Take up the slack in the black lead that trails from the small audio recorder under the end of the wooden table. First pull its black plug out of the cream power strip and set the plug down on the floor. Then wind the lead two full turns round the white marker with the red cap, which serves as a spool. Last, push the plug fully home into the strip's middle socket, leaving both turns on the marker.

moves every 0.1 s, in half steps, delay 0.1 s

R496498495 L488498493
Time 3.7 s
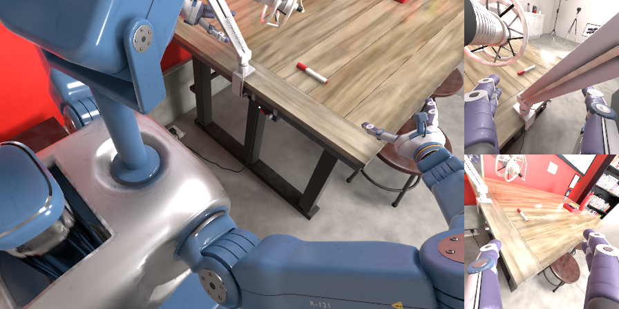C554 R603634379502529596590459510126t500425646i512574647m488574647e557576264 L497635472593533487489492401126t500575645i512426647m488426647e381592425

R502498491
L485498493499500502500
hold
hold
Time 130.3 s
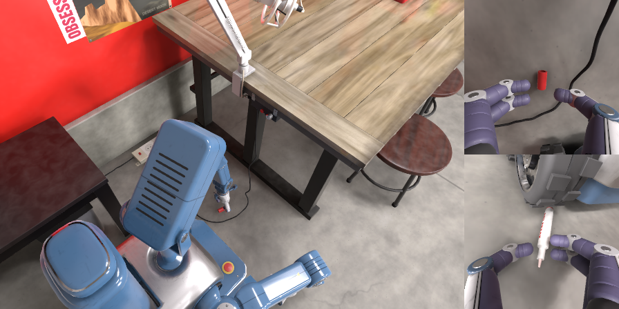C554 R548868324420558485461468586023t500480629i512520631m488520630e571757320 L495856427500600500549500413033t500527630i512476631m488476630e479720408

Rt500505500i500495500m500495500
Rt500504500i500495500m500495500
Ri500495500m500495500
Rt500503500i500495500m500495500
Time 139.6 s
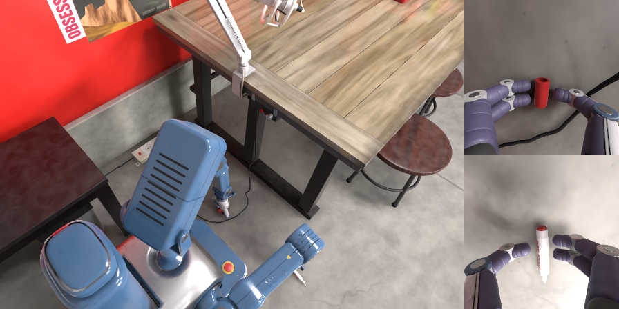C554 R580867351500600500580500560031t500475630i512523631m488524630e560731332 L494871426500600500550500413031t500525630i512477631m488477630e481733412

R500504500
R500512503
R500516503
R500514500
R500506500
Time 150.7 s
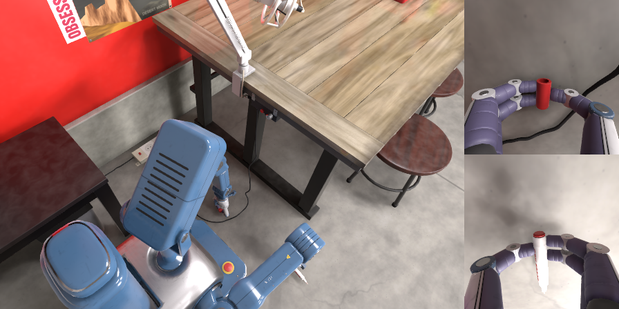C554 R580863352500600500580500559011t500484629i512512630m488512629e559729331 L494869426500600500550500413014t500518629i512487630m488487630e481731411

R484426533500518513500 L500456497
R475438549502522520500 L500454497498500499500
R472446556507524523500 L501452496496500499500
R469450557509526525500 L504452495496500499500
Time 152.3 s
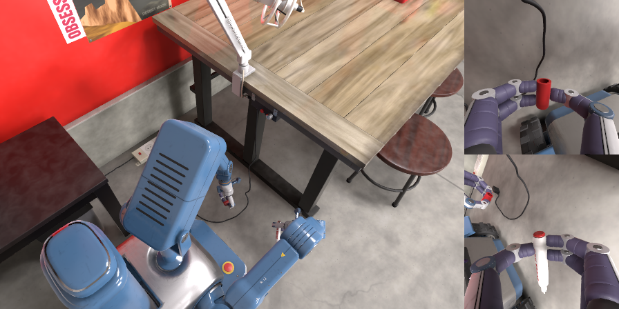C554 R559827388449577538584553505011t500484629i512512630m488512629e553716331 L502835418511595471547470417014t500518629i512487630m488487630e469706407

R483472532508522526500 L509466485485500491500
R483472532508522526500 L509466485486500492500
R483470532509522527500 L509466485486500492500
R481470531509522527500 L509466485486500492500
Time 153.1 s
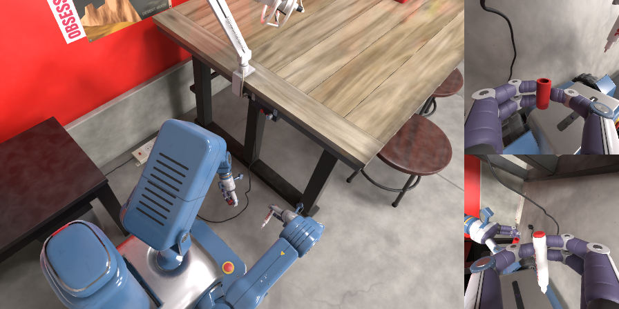C554 R552815403440549563556582489011t500484629i512512630m488512629e553718333 L507820411523585453542448426014t500518629i512487630m488487630e462701408

R480470535508522529500 L509464482485500491500
R480470535509520527500 L509464482485500491500
R482472537509520527500 L511464483485500491500
R482472537508520529500 L510464480486500492500
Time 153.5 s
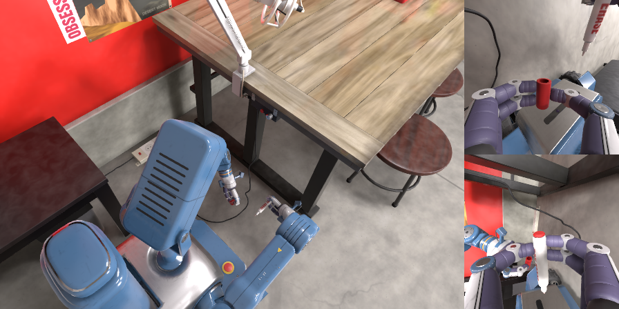C554 R548808411442532575535593487011t500484629i512512630m488512629e551719336 L509813408528578444538437432014t500518629i512487630m488487630e460699409

R483474532509520527500 L511464483487500490500
R485474529509520525500 L511464483489500491500
R488478526508516522500 L508468486489500491500
R490482520507514518500 L505474486489502494500
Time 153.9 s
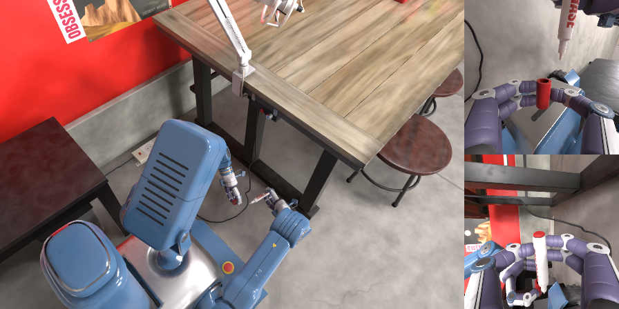C554 R545803419449517584514598489011t500484629i512512630m488512629e546720340 L512805404533571438533429438014t500518629i512487630m488487630e458697408

R493488515505512514500 L505482491492502497500
R495490509504508508500 L503486492497500498500
R496494505504504505500 L501492496497500498500
Rt500519488m500483490
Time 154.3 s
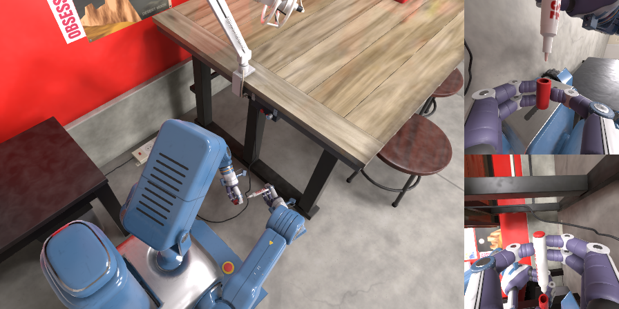C554 R544800422454510588504600491011t500484629i512512630m488512629e543721343 L513802402535567434531425441014t500518629i512487630m488487630e457696407

hold
hold
L509500502501502498500
L519502505502502497500
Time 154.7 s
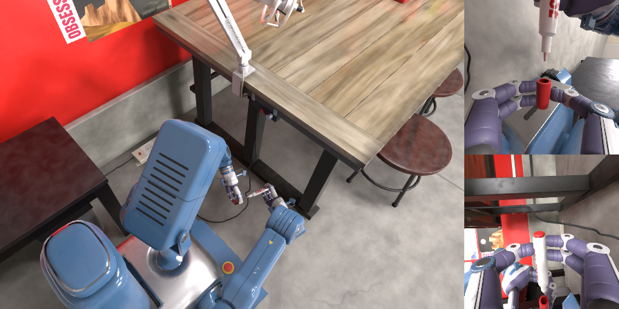C554 R544800422454509588504600492011t500484629i512512630m488512629e543722343 L514802402535566434530425441014t500518629i512487630m488487630e458696407

L522502507502502497500
L521500509
L518498509
L517498508
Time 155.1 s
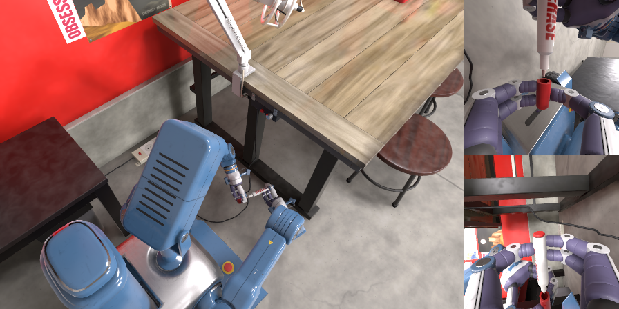C554 R544800422454509588504600491011t500484629i512512630m488512629e543722343 L519802404535567434528425440014t500518629i512487630m488487630e461698407

L512498507
L508498503
Li500507497m500508496
L500498500
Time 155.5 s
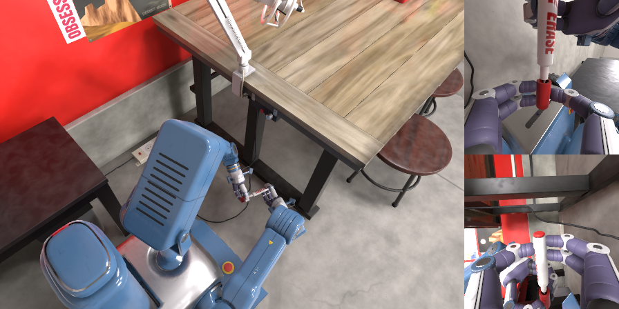C554 R544800422454509588504600492011t500484629i512512630m488512629e543722343 L521802405535567434528425440014t500518629i512487630m488487630e462699407

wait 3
L501498498
L503498500
L504498501
hold
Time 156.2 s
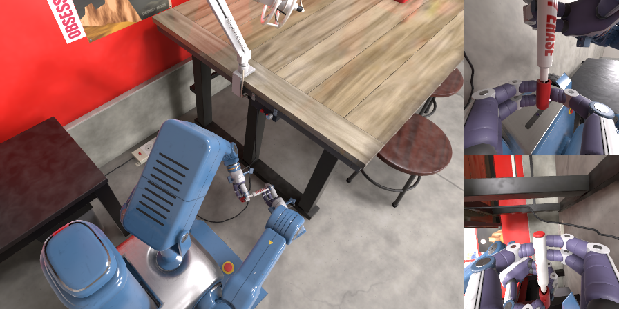C554 R544800422454509588504600492011t500484629i512512630m488512629e543722343 L521802406535567434528425440014t500518629i512487630m488487630e463700407

L502498501
L502498501
L502498501
L503498500
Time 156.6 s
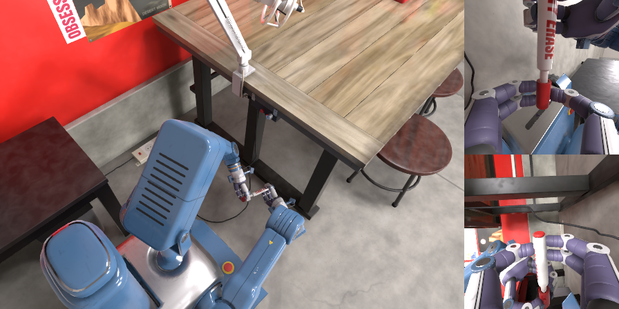C554 R544800422454509588504600492011t500484629i512512630m488512629e543722343 L522802406535566434528425440014t500518629i512487630m488487630e463700407

L504498501
hold
L502500501
hold
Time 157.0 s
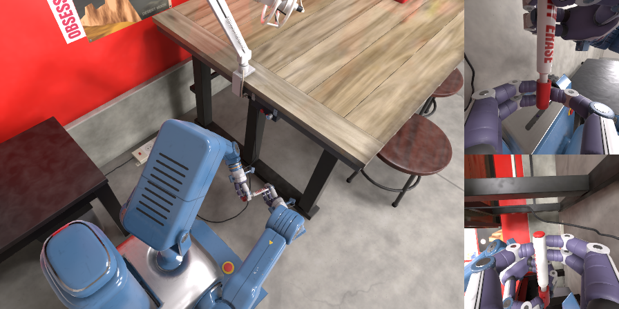C554 R544800422454509588504600492011t500484629i512512630m488512629e543722343 L523802407535566434528425440014t500518629i512487630m488487630e464700407

L503498500
L503496500
L502498501
L502498501
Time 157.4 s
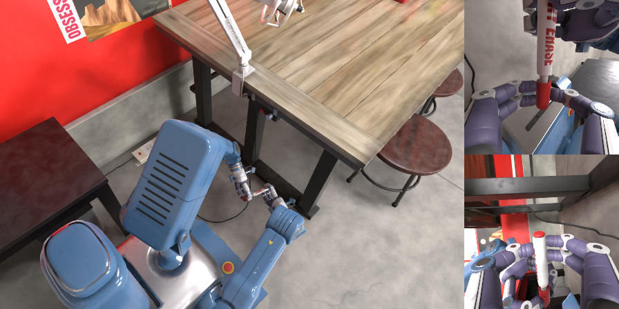C554 R544800422454509588504600492011t500484629i512512630m488512629e543722343 L523802407535567434528425440014t500518629i512487630m488487630e464701407

L504498501
hold
L502498501
L502498501
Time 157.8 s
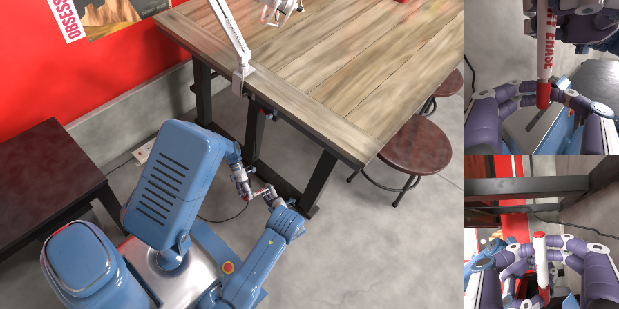C554 R544800422454509588504600492011t500484629i512512630m488512629e543722343 L524802407535567434528425440014t500518629i512487630m488487630e464701407

L502498501
L503498500
L503498500
L503498500
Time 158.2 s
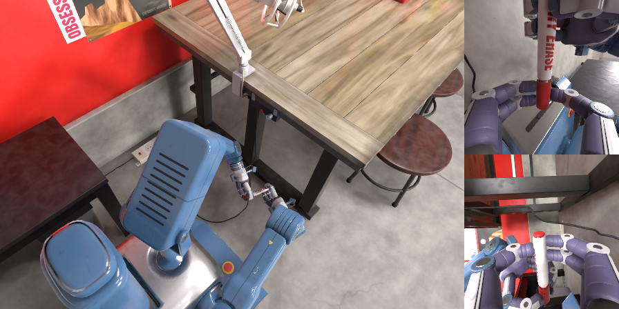C554 R544800422454509588504600492011t500484629i512512630m488512629e543722343 L525802408535566434528425440014t500518629i512487630m488487630e465701407

L503498502
L503498502
L504498501
L506498502
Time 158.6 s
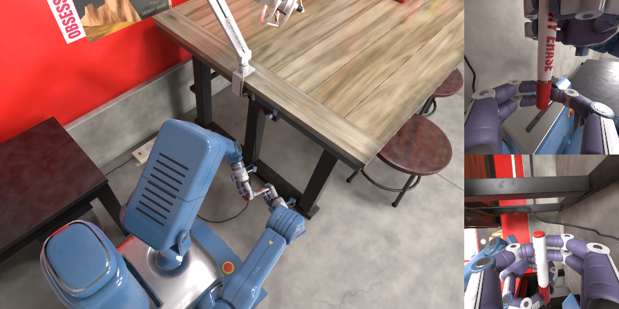C554 R544800422454509588504600492011t500484629i512512630m488512629e543722343 L525802408535566434528425440014t500518629i512487630m488487630e465702407

hold
hold
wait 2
L506496502
hold
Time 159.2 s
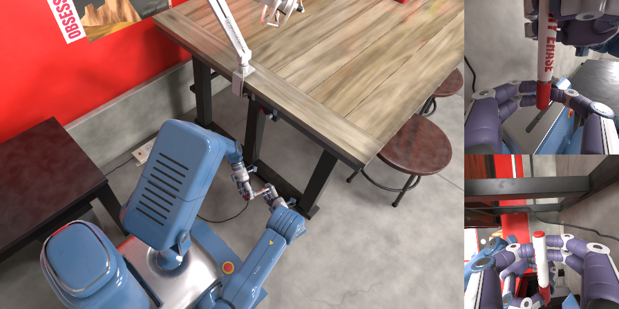C554 R544800422454509588504600492011t500484629i512512630m488512629e543722343 L525802408535566434528425440014t500518629i512487630m488487630e465702407

L508498503
hold
L506496505
L506496505
L509496505
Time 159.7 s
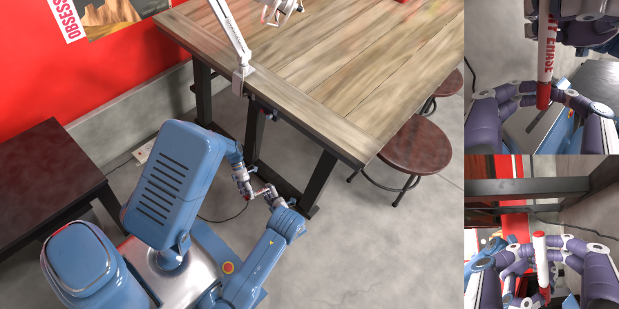C554 R545800422454509588504600492011t500484629i512512630m488512629e544722343 L526802408535566434528425440014t500518629i512487630m488487630e465702407

L509498505
L509496505
L509496505
L511496506
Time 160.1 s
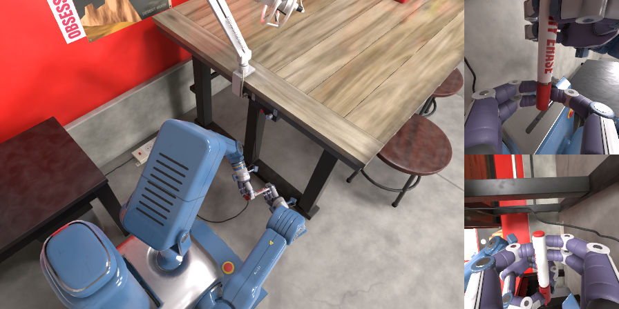C554 R545800422454509588504600492011t500484629i512512629m488512629e544722343 L526802408535566434528425440014t500518629i512487630m488487630e466703407

hold
hold
hold
L505496504
L502496501
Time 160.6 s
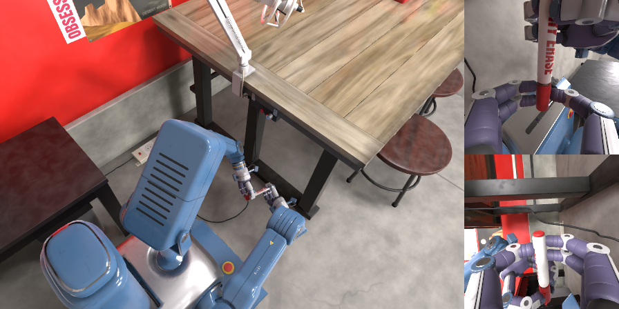C554 R545800422454509588504600492011t500484629i512512629m488512629e544722343 L527802408535566434528425440014t500518629i512487630m488487630e466703407

L497496500
L497498500
L498498499
L497498498
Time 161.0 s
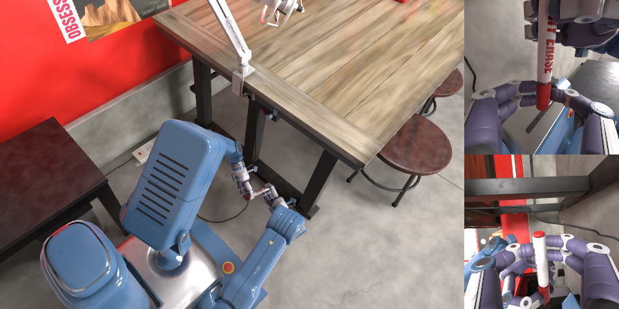C554 R544800422454509588504600492011t500484629i512512629m488512629e543722343 L526802408535566434528425440014t500518629i512487630m488487630e465702407

hold
L498498499
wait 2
L498498499
L497498498
L494498498
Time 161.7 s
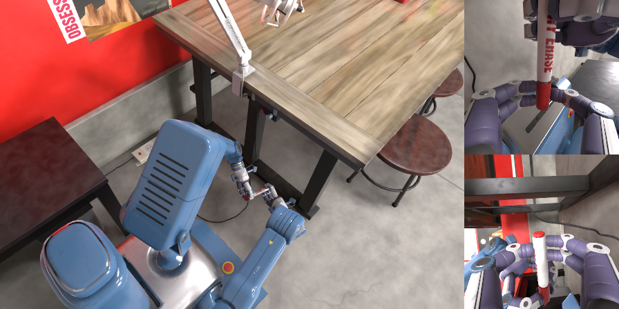C554 R544800422454509588504600492011t500484629i512512629m488512629e543722343 L525802408535566434528425440014t500518629i512487630m488487630e465702407

L494498498
L495498496
hold
hold
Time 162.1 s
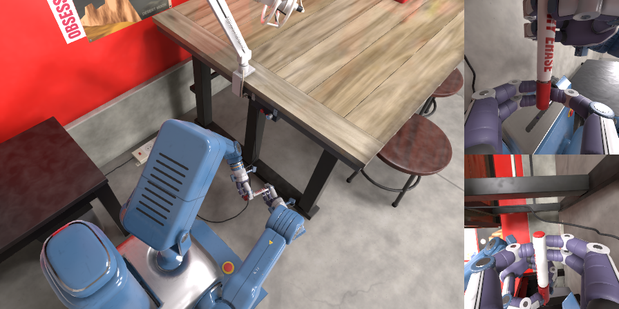C554 R543800422454509588504600491011t500484629i512512629m488512629e543722343 L524802408535566434528425440014t500518629i512487630m488487630e464701407

Li500507498m500508497
Lt500496502i500502502m500501504
Lt500514515i500479516m500480516
Lt500540519i500455518m500455518
Lt500550513i500444511m500444511
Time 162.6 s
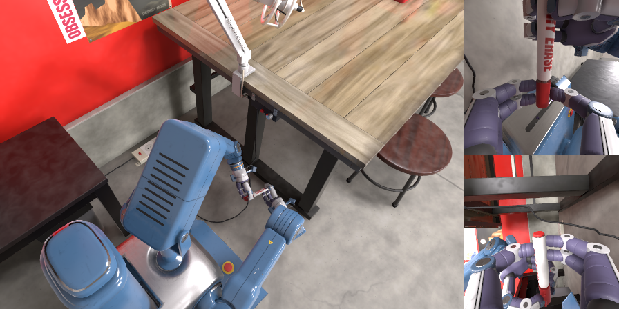C554 R544800422454509588504600491011t500484629i512512629m488512629e543722343 L524802407535566434528425440019t500519634i512483636m488484636e464701407

Lt500544503i500458502m500457502
Lt500524497i500478497
Lt500511497i500492498m500492498
Li500497499m500497499
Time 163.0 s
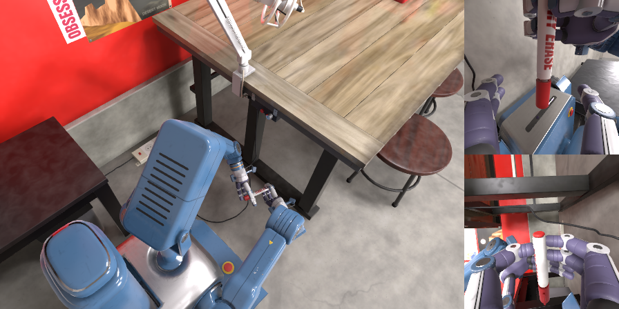C554 R544800422454509588504600492011t500484629i512512629m488512629e543722343 L524802407535566434528425440125t500571647i512429648m488429648e464701407

L497496500t500496499i500505499m500504499
L491490508t500488500i500511500m500511500
Rt500520487i500483491 L482482519t500487500i500511500m500511500
L474474530t500489500i500511500m500511500
